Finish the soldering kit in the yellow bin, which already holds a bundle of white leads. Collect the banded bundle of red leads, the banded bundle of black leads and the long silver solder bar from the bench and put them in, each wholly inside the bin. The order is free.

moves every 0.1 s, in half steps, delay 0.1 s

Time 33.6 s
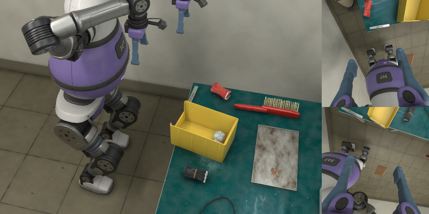C546 R478745550500600500477500403100e407697513 L518758611500600500477500403100e510718689

hold
R502500497
R506502487501502496500
R515504469502506489500
R523506448504510486500e481524478
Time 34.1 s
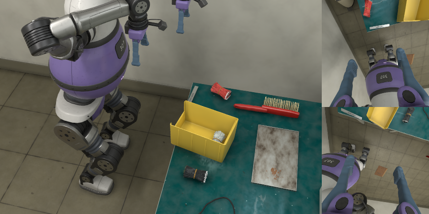C546 R479745548502600500476501403100e406698513 L518758611500600500477500403100e510718689

R530512426505512482500e473534472
R536518409504516476500e468548465
R537528393504518472500e467560459
R536540377503518471500e464572457
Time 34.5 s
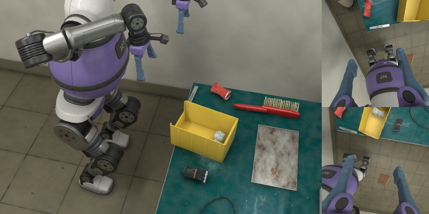C546 R486748530518598503467509406100e401705506 L518758611500600500477500403100e510718689

R535556367502520472500e467584456
R534576365499520473500e472594460
R531594370498516474500e477606463
R528612382495514478500e483614467
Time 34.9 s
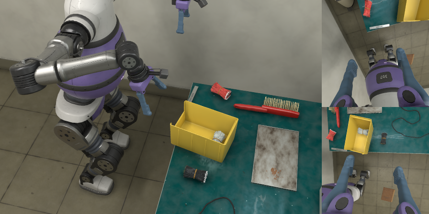C546 R494763502538592501457519412100e394723497 L518758611500600500477500403100e510718689

R530626400493510481500e493618474
R534636424491506485500e505616482
R539642449492500487500e513612487
R544638474491496489500e521604497
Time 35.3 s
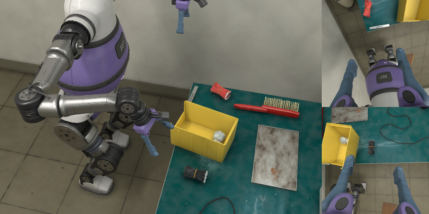C546 R500791482550586496455522414100e393749491 L518758611500600500477500403100e510718689

R545630497489492491500e527596503
R545618515488488492500e531586508
R544602527488488492500e531574511
R543584533490488493500e528558512
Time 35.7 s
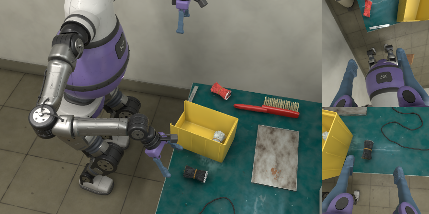C546 R510818482556583494463518409100e399771491 L518758611500600500477500403100e510718689

R535566535492488494500
R528546530493490496500
R517528521497494498500
R508512510498496499500
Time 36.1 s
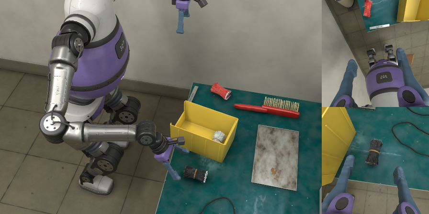C546 R517832489559580494471515405100e404782494 L518758611500600500477500403100e510718689

hold
hold
R500500500
hold
R507508500500498500472
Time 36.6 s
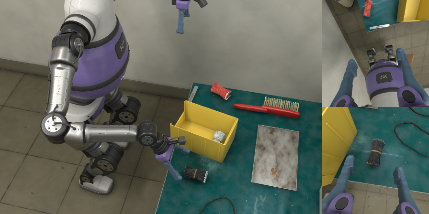C546 R518832490560580494472514405100e405783495 L518758611500600500477500403100e510718689

R521524497500496500500
R534538496500496500500
R542544494
R539542495498498499500
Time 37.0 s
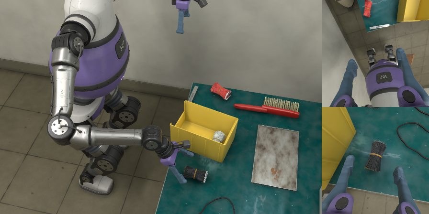C546 R523838489559580496474514404100e409788497 L518758611500600500477500403100e510718689

R534532496
R524522497
R512510496500500500460
R503504499500500500460
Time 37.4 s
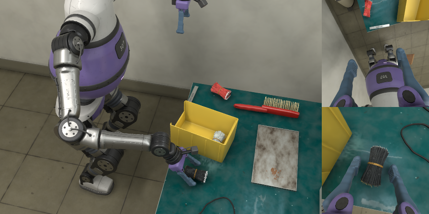C546 R530845488560580496475514404067e417794500 L518758611500600500477500403100e510718689

R500500500500500500471
hold
hold
R498466506500502500500
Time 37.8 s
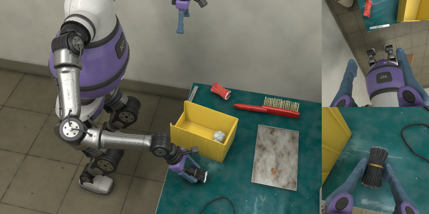C546 R530845488560580496475514404039e418795500 L518758611500600500477500403100e510718689

R497430515500504500500
R497406522500504500500
R496400531500506500500
R494402546500506500500
